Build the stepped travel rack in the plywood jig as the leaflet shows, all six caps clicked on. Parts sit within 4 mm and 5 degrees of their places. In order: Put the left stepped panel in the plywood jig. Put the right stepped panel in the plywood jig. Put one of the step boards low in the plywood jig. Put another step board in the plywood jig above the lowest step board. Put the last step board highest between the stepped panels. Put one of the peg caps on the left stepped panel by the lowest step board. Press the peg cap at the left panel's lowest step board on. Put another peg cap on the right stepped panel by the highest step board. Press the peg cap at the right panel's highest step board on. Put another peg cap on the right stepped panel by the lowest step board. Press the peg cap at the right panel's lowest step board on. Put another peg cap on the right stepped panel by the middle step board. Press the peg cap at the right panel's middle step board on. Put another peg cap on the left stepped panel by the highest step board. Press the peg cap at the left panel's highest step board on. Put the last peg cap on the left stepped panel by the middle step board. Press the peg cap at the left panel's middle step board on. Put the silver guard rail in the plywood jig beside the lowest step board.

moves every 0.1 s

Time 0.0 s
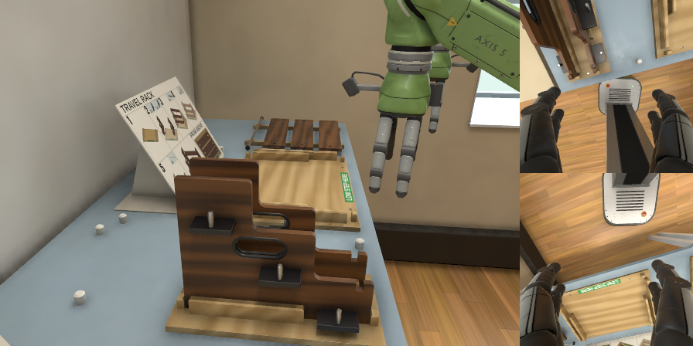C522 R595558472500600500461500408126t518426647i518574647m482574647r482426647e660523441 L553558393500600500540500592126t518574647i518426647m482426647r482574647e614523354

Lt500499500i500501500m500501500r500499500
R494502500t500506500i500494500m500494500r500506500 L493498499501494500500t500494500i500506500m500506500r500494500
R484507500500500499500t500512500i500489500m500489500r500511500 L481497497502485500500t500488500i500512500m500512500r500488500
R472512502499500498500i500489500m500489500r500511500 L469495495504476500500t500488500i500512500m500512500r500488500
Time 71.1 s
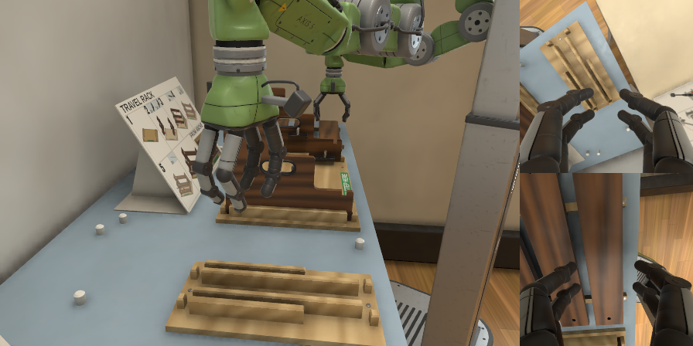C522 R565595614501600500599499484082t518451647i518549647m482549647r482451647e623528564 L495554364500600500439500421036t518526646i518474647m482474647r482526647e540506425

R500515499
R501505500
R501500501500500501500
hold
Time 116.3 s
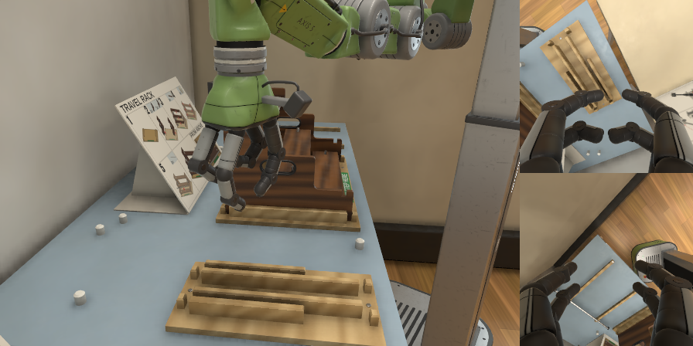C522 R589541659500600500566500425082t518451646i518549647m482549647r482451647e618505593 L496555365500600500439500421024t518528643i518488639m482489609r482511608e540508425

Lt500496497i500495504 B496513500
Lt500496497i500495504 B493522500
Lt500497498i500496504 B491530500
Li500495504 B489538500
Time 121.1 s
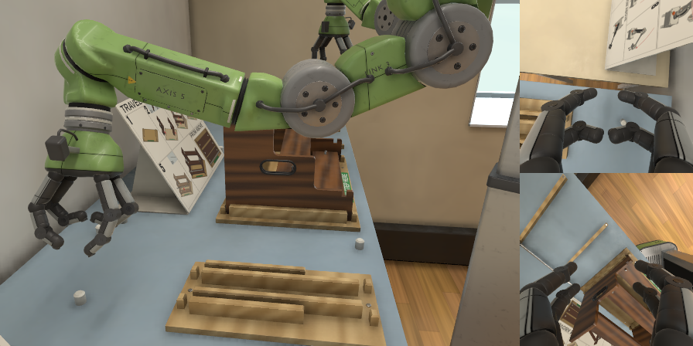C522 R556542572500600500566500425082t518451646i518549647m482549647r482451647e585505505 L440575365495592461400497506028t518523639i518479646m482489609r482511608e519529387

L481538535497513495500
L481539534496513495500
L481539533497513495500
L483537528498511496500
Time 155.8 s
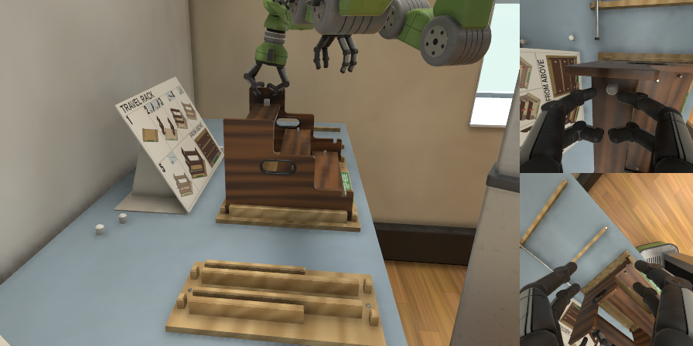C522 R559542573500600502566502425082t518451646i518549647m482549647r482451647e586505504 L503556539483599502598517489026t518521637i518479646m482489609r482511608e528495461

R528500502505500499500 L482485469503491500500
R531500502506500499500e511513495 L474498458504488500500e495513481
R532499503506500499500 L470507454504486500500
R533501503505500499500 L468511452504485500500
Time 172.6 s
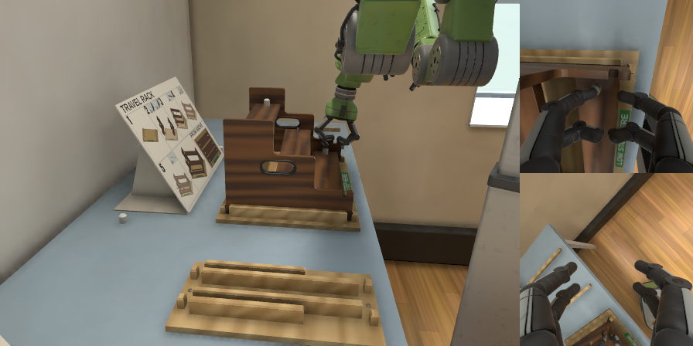C522 R616554581503595531566521428082t518451646i518549647m482549647r482451647e606531495 L555596534486599502598514489026t518521637i518480646m482489609r482511608e553519458

L500508497i500499501
L500509497
Li500500501
Li500502501
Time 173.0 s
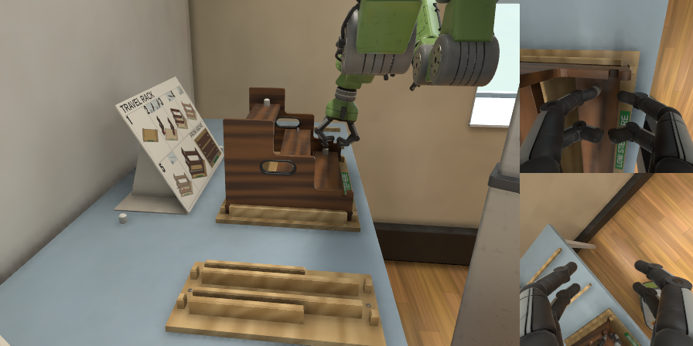C522 R616553581503595531566521428082t518451646i518549647m482549647r482451647e606531495 L555597534485599503598515489026t518521637i518479645m482489609r482511608e553520458

Li500503501
L500508497i500504501
L500505497
L500493497
L499478496
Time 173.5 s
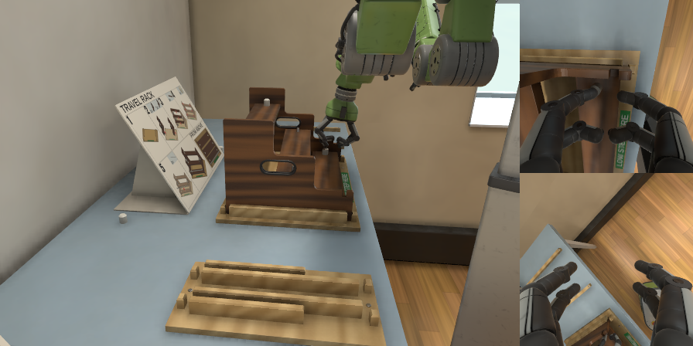C522 R616554581503595531566521428082t518451646i518549647m482549647r482451647e606531495 L555596534485599502598515489024t518521637i518481646m482489609r482511608e553520457

L491466491501499499500i500500501
L482463481503497499500i500497501
L472466471504496500500
L466468467505495500500i500497500
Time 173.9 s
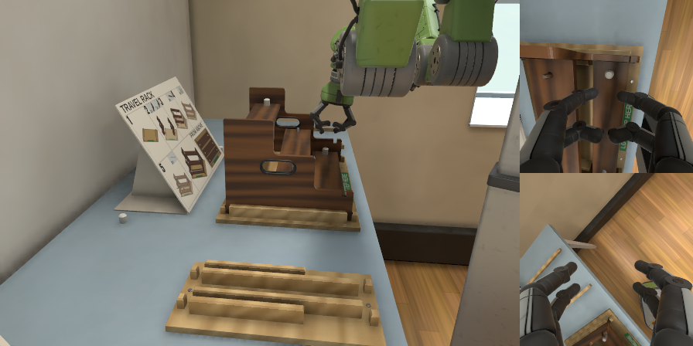C522 R617554581503595530566521428082t518451646i518549647m482549647r482451647e606531495 L548582528486599506599514492025t518521637i518481647m482489609r482511608e549523447

L464470465505494500500
L463471466504494501500
L464473467504494501500
L463473466504493501500
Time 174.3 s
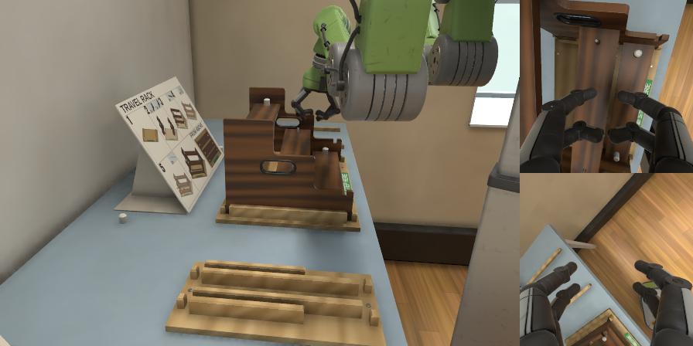C522 R616554581503595530566521428082t518451646i518549647m482549647r482451647e606531495 L533570514486598514599514501026t518521637i518479647m482489609r482511608e543526430

L463474464504492501500
L462475463504492501500
L462477463504492501500
L461478463504491501500
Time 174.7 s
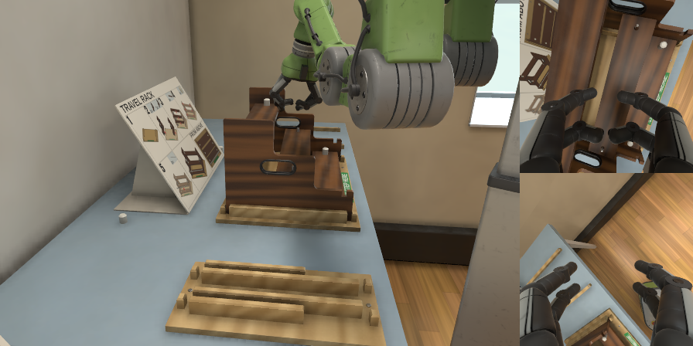C522 R616554581503595531566521428082t518451646i518549647m482549647r482451647e606531495 L518560500484597520598514513026t518521637i518479647m482489609r482511608e539527416

L460480463504490502500
L460482463504489502500
L460484462504488501500
L460486461504488501500
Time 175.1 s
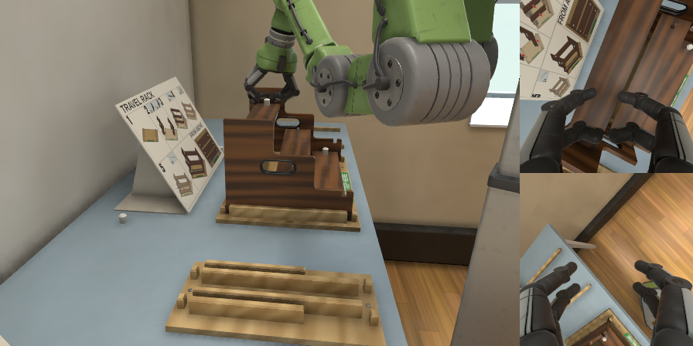C522 R616554581503595531566521428082t518451646i518549647m482549647r482451647e606531495 L501552485479595524595514529026t518521637i518479647m482489609r482511608e536529405

L459488462504488502500
L457490463504487502500
L456494464503488501500
L454498466503489501500
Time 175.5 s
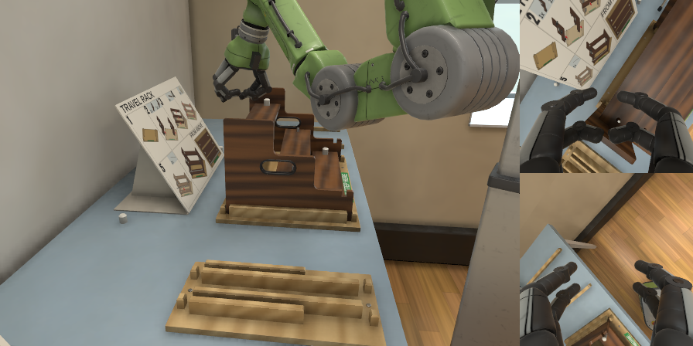C522 R616554581503595531566521428082t518451646i518549647m482549647r482451647e606531495 L484548470474593526589513545026t518521637i518479647m482489609r482511608e535531399

L452502469503489502500
L452506472503489502500
L451510475503490502500
L451514478502491502500
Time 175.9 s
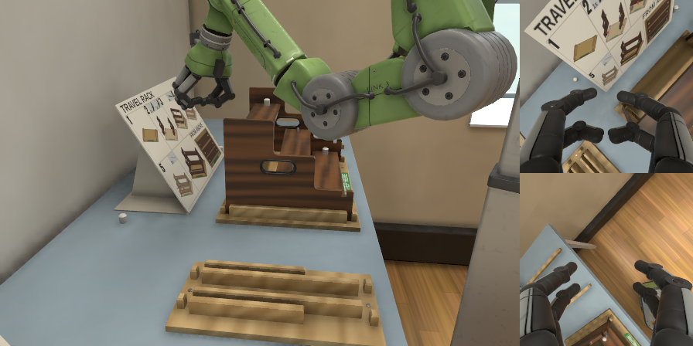C522 R616554581503595531566521428082t518451646i518549647m482549647r482451647e606531495 L464551459468591526581511558026t518521637i518479647m482489609r482511608e531534397

L451518481502493502500
L451521484502494501500
L451522486502494501500
L451523486502493502500
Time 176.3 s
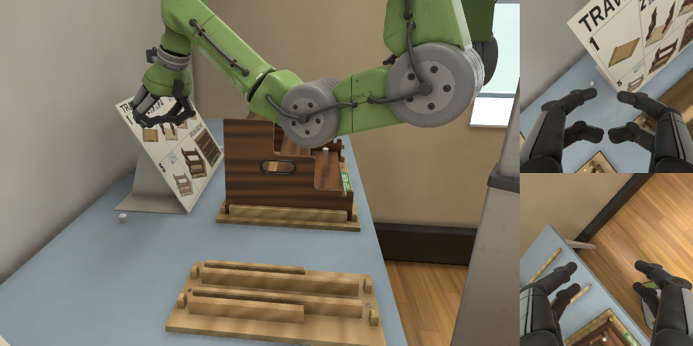C522 R616554581503595531566521428082t518451646i518549647m482549647r482451647e606531495 L443559452466591525575510566026t518521637i518479647m482489609r482511608e522537399

L453524487502494502500
L457525488502495502500
L468529491501496502500
L482534495
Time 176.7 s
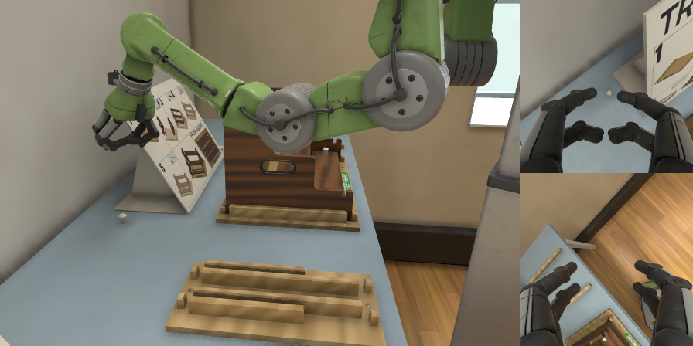C522 R616554581503595531566521428082t518451646i518549647m482549647r482451647e606531495 L425570447463590524570510571026t518521637i518479647m482489609r482511608e514540400

L493537498
L499538500501499501500
L502539500
L503539501
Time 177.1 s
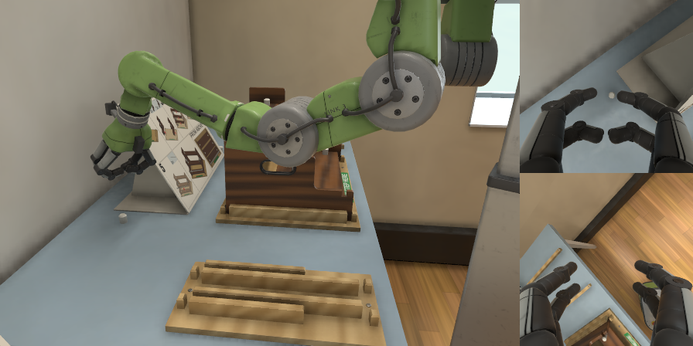C522 R616554581503595531566521428082t518451646i518549647m482549647r482451647e606531495 L423586447462589524568510572026t518521637i518479647m482489609r482511608e515546399

L502540501
L502539500
L502535500
L502528500
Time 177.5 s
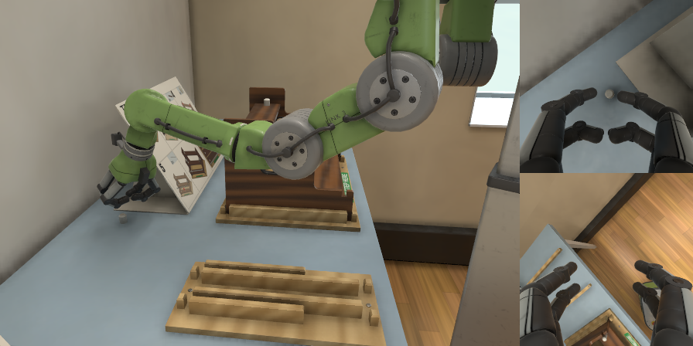C522 R616554581503595531566521428082t518451646i518549647m482549647r482451647e606531495 L424603447462589524568510572026t518521637i518479647m482489609r482511608e517550399

L501516499
L501505499
hold
hold
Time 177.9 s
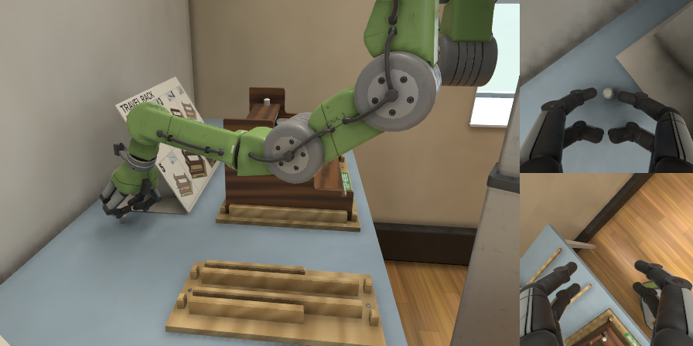C522 R616554581503595531566521428082t518451646i518549647m482549647r482451647e606531495 L424607448462589524568510572026t518521637i518479647m482489609r482511608e517551398

L499506499498499503500
L498512500496498505500
L498517500496498504500
L499516499498498502500
